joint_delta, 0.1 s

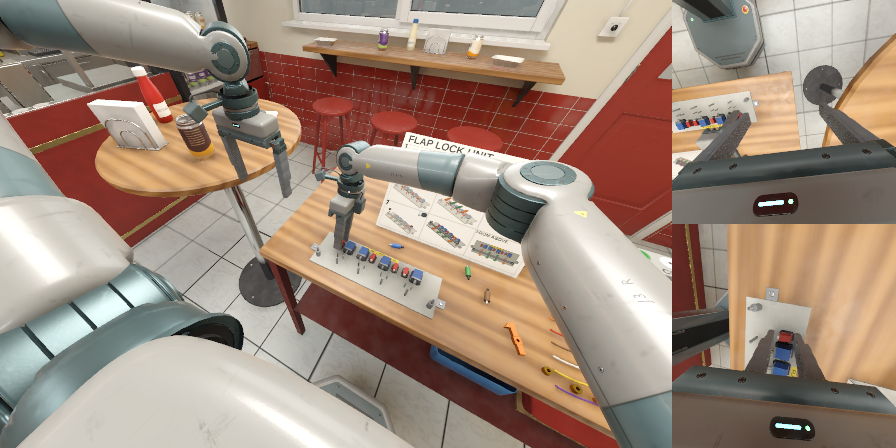R joints 89 -15 -102 68 -73 81 -10, 497 225 30, -24 0 -97, 97 0 -24, 36. L joints -17 119 21 126 114 -75 43, 429 408 230, 0 0 -100, 0 100 0, 128. Torso joints 710. Base. Camera 124 41 573, 59 32 -75, 48 -88 0

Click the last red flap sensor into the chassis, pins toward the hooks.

R499498499496500501498464 B500500500
